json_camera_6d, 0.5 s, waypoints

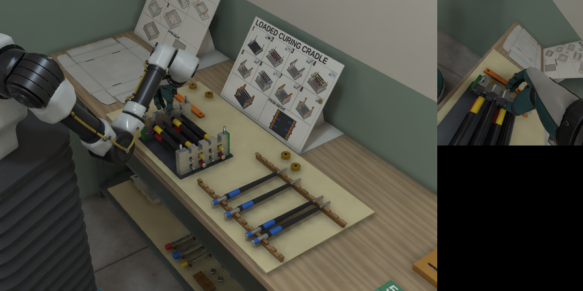R -168 -117 1914, 0 80 59, -57 -49 66, 28, tips 15 25 124, 23 68 125, 7 68 125, -10 40 66, -22 39 60. Base. Camera 1138, 0 -81 -59
{"arm": {"position": [-0.168, -0.117, 1.914], "rotation": [-0.821, 0.341, -0.457, -0.570, -0.486, 0.662], "gripper": 0.028, "thumb": [0.015, 0.025, 0.124], "index": [0.023, 0.068, 0.125], "middle": [0.007, 0.068, 0.125], "ring": [-0.010, 0.040, 0.066], "little": [-0.022, 0.039, 0.060]}, "base": [0.000, 0.000, 0.000]}

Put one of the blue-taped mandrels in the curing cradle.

{"arm": {"position": [-0.168, -0.126, 1.907], "rotation": [-0.821, 0.341, -0.458, -0.571, -0.486, 0.662], "gripper": 0.029, "thumb": [0.015, 0.024, 0.124], "index": [0.023, 0.070, 0.125], "middle": [0.007, 0.067, 0.125], "ring": [-0.010, 0.040, 0.066], "little": [-0.021, 0.039, 0.059]}, "base": [0.000, 0.000, 0.000]}
